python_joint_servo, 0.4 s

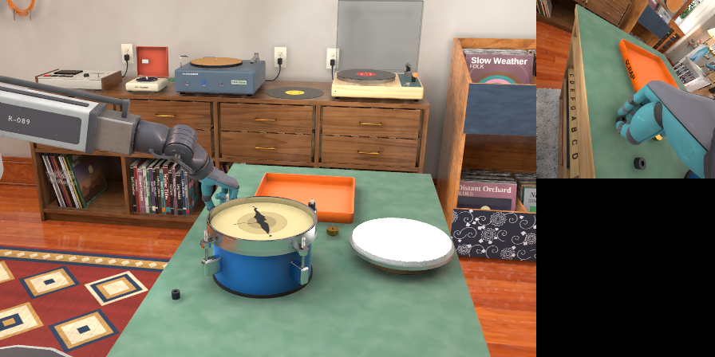R joints 13 78 60 28 -51 -50, 658 -57 18, -1 1 -100, 91 42 -1, 7, tips 16 37 121, 24 60 122, 6 58 122, -8 28 64, -17 31 56. Torso joints 609. Base. Camera 443 -1351 592, 24 91 -35, 97 -25 0
arm.servo_j([0.225, 1.361, 0.060, 0.493, -0.893, -0.872])
arm.gripper.move(0.007)
arm.move_thumb(0.016, 0.037, 0.121)
arm.move_index(0.024, 0.060, 0.122)
arm.move_middle(0.006, 0.058, 0.122)
arm.move_ring(-0.008, 0.028, 0.064)
arm.move_little(-0.017, 0.031, 0.056)
torso.move(0.609)
base.move(0.000, 0.000, 0.000)

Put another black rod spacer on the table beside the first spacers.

arm.gripper.move(0.010)
arm.move_thumb(0.016, 0.034, 0.122)
arm.move_index(0.023, 0.061, 0.122)
arm.move_middle(0.006, 0.059, 0.122)
arm.move_little(-0.016, 0.031, 0.058)
